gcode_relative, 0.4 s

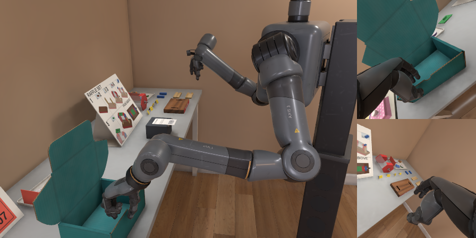R 571 -277 291, 12 -12 -99, 69 -70 17, 55, tips 17 12 124, 27 84 125, 6 84 125, -13 41 66. L 345 560 90, 0 1 -100, -96 -27 0, 25, tips 17 -27 123, 26 -69 124, 6 -68 124, -13 -40 66. Base. Camera -133 1026 622, 49 -79 -36, -85 -52 -2

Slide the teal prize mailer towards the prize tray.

T1 G91 G1 X0.0 Y0.0 Z0.0 A0.0 B0.0 C0.0 S50.4
T1 M100 (thumb) 0.0 -6.2 0.1
T1 M100 (middle) 0.0 0.3 0.5
T1 M100 (ring) 0.0 -1.0 1.9
T2 G91 G1 X0.5 Y0.9 Z-7.9 A0.0 B0.0 C0.0 S13.9
T2 M100 (thumb) -0.2 -5.7 -0.6
T2 M100 (index) -0.5 7.2 0.1
T2 M100 (middle) 0.0 7.7 0.7
